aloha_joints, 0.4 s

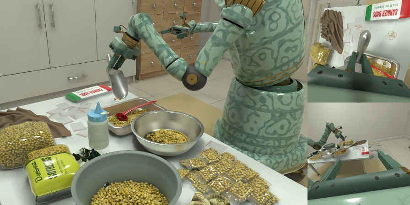R joints -8 45 35 95 -63 87 -123, 470 -428 243, 59 80 -7, 81 -59 2, 110. L joints 53 7 -18 112 134 129 -77, 667 191 207, 52 6 -85, -63 -65 -43, 17. Torso joints 20. Camera 393 1298 559, 9 -91 -40, -99 -11 3
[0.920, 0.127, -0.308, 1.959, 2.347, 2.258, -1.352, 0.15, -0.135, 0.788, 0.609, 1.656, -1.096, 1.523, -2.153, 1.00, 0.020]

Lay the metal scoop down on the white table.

[0.997, 0.107, -0.393, 1.827, 2.464, 2.224, -1.529, 0.00, -0.135, 0.788, 0.609, 1.655, -1.096, 1.524, -2.154, 1.00, 0.020]
